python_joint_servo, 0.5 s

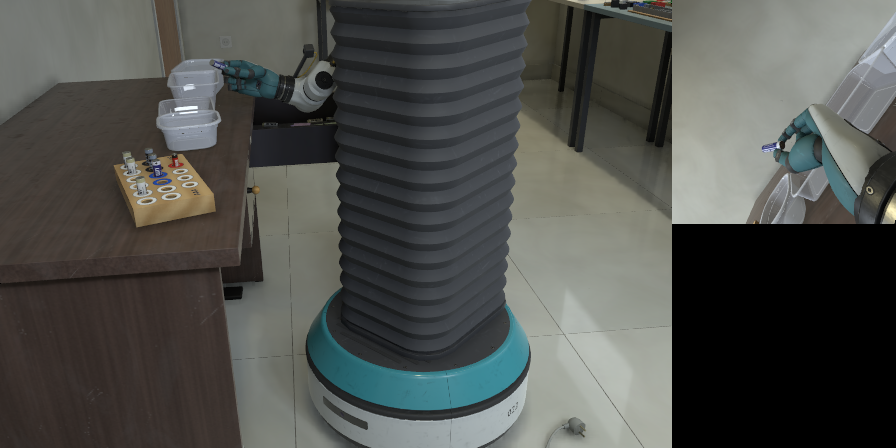R joints -44 16 104 51 62 56, 224 -384 857, 96 13 27, 8 -98 20, 2, tips 16 35 124, 16 59 125, 7 45 63, -10 43 56, -22 42 51. Torso joints 343. Base. Camera 1106 797 1141, -65 -63 -42, -68 73 -3
arm.servo_j([-0.765, 0.271, 1.817, 0.885, 1.080, 0.979])
arm.gripper.move(0.002)
arm.move_thumb(0.016, 0.035, 0.124)
arm.move_index(0.016, 0.059, 0.125)
arm.move_middle(0.007, 0.045, 0.063)
arm.move_ring(-0.010, 0.043, 0.056)
arm.move_little(-0.022, 0.042, 0.051)
torso.move(0.343)
base.move(0.000, 0.000, 0.000)

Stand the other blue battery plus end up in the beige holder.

arm.servo_j([-0.559, 0.282, 1.724, 0.178, 0.801, 1.166])
arm.gripper.move(0.000)
arm.move_thumb(0.017, 0.046, 0.120)
arm.move_index(0.018, 0.048, 0.121)
